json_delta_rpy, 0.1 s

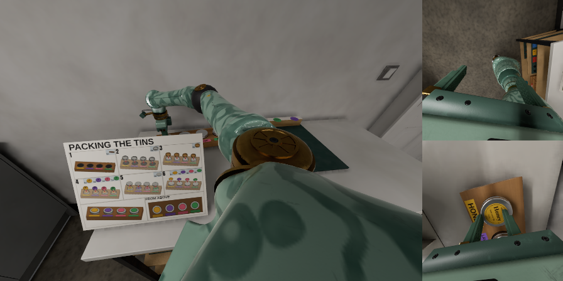R 522 -564 74, 1 0 -100, 54 -84 1, 42. L 360 310 329, 0 0 -100, 0 -100 0, 110. Base. Head -70 39. Camera 84 -80 538, 27 -73 -63, -94 -34 0

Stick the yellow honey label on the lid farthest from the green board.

{"right": {"position": {"x": -0.5, "y": 0.3, "z": 2.0}}}
